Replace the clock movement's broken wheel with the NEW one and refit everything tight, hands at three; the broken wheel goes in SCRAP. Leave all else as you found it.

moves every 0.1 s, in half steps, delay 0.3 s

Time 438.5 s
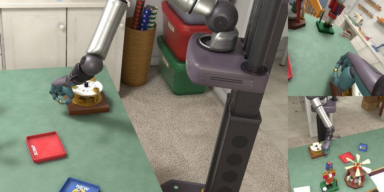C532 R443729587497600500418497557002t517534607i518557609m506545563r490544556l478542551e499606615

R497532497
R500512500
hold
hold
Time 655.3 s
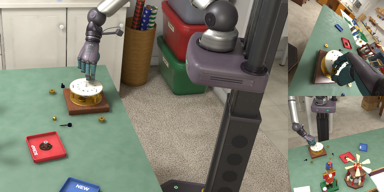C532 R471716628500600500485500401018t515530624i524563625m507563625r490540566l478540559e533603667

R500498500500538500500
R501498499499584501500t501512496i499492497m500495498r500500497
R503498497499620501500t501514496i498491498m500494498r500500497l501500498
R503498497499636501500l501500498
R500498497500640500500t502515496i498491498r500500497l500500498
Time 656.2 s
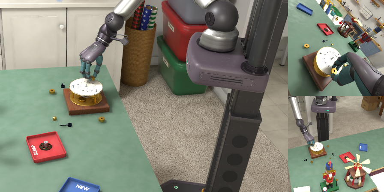C532 R470716627500600499413500450014t514531624i524561626m507560624r490540560l479540554e540594668

R500498497501640499500r500501498e422530457
R498498496503640500500
R498498496503640500500t505522492r500501499l500501499e418548450
R498498496503640500500
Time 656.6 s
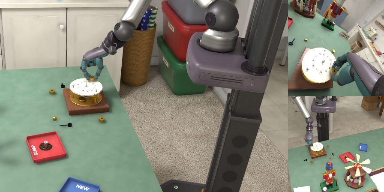C532 R470716627500600499405500531014t514531624i524560625m506559624r490541558l478541552e532596663

R497498497500642500500
R497498497500642500500r499502499e442562459
R497498497500642500500
R496498499500642500500
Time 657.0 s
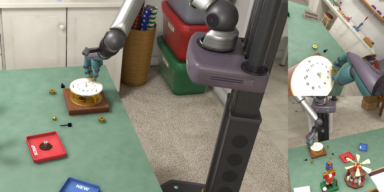C532 R471716627500600500449500586014t514531624i524560625m506559624r490542556l478541551e522602657

R496498499500642500500e474566487
R494498500500640500500
R496498502500640500500
R496498502499642501500t506520493i498489496
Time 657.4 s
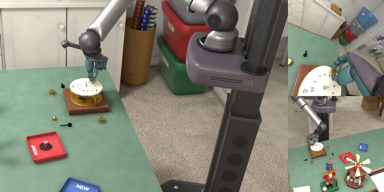C532 R471716627500600500530500595013t514532624i524561626m506560624r489543556l478542551e513612651

R497498503499642501500
R497498503499642501500
R499498504499642501500
R499498504499642501500
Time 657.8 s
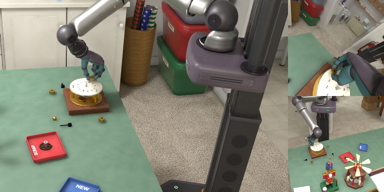C532 R470716627500600501591500542014t514532624i524561626m506560625r489543556l478542551e512622652

R499498504499644501500
R500498503499644501500e593512582
R500498503499644501500
R502498504500642503500
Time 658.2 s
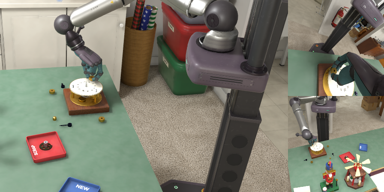C532 R470716627500600500588500452014t515532624i524562626m506560625r489543556l478542551e521627663

R501498501500642503500
R501498501500642503500
R501498501499644501500t504518494i498490496m500494497
R501498499499642501500t502507498i499496499m500497499
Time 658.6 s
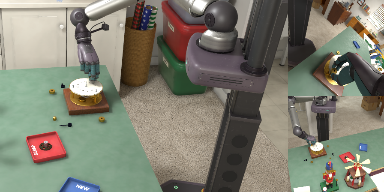C532 R470716627501600500533500406014t515532624i524562626m506560625r489543556l478542551e534627673

R503498497500638503500t500499500i500501500m500501500
R501496499500606503500t500497500i500503500m500503500
Rt501496500i500505500m500505500
R499498501500524503500t501494500i500507500m500506500r500498504l500499503
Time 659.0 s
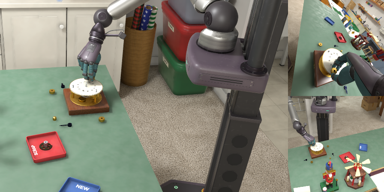C532 R470716628502600500443501418015t515532624i524562626m506561625r489543556l478542551e549610678

Ri500505500m500506500r500499503
Rt500497500i500502500m500503500r500498507l501498506
R500498500r500500504l501499503
Rr500500504l500500503
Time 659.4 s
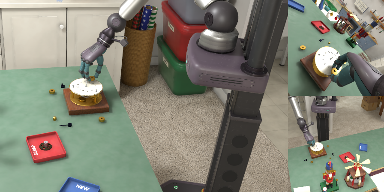C532 R471716627501600500417501444026t515526624i524568626m506567625r490542558l478541552e545599673

R501498499500498503500r500500502l500500502
R500500497501468501500r500500502
R501502499500426500500e541612555
R500500503500388500500r500500501l501500501
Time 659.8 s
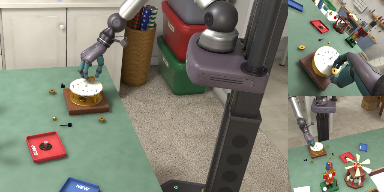C532 R471716627501600500417501444030t515524624i524569626m506569625r490542562l478540556e545599673

R500498506499368501500r500499501l501500501
R500498503499360501500
R501498499500358500500r500499501
R501498496499358499500
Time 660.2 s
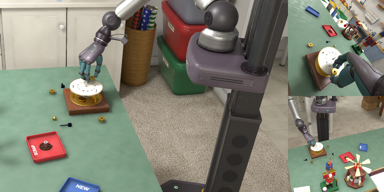C532 R470716627500600501449501414030t515524624i524569626m506569625r490541565l478540558e550620681

R501496496500358497500
R500496497500358497500
R500496497501358499500
R500498497503360500500
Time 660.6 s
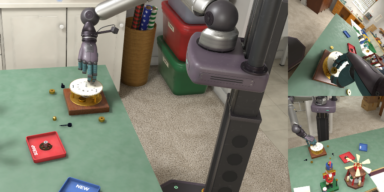C532 R470716628499600500519500402030t515524624i524569626m506569625r490540566l479540559e539629676

R498498496503360500500
R498496496503358500500
R500496497503358500500
R500498497503358500500
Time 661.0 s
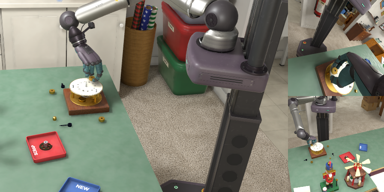C532 R470716628499600499591500458030t515524624i524569626m506569625r490540566l479540559e519629660

R500498497503358500500
R501498496501358499500
R503496497501358499500e504450496
R504498498500360500500
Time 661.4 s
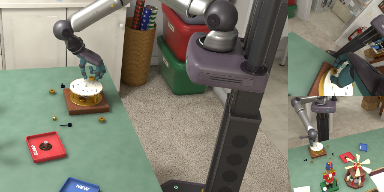C532 R470716627500600500592501539030t515524624i524569626m506569625r490540566l479540559e512622652

R503498500500360500500
R503498500500360500500
R503498500500360500500e546438530
R506498500500360500500
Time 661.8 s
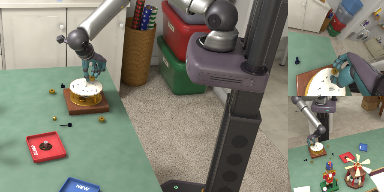C532 R470716627500600500532500595030t515524624i524569626m506569625r490540566l479540559e514613653

R506498500499360501500e571446547
R506498500499360501500
R504498501499360501500e584456551
R504498501499360501500
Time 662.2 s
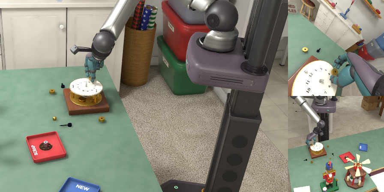C532 R470716627501600500461500592030t515524624i524569626m506569625r490540566l479540559e520605656

R501498501499360501500
R500498503499360501500
R502498504499360501500
R503498506499360501500
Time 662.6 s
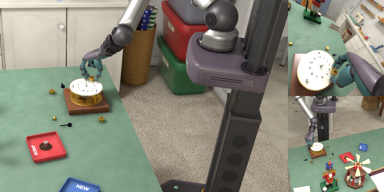C532 R470716627501600500403501522030t515524624i524569626m506569625r490540566l479540559e536595665

R502498507499360501500i500498500e496530513
R500498506500360500500t500504501i500494500m501496501
R497498506500360500500
R497498503499390499500t500505500i500494500m500496500
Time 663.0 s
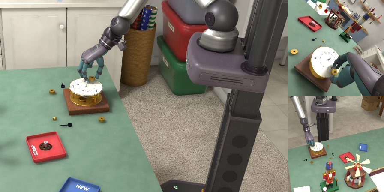C532 R471716627500600500418500443030t515524624i524569626m506569625r490540566l479540559e540595669

R497498503499436499500t500506500i500494500m500494500
R499498501499476499500t500506500i500494500m500494500
Rt500503500i499499500m500495500
Rt500506498i499495498m500498498
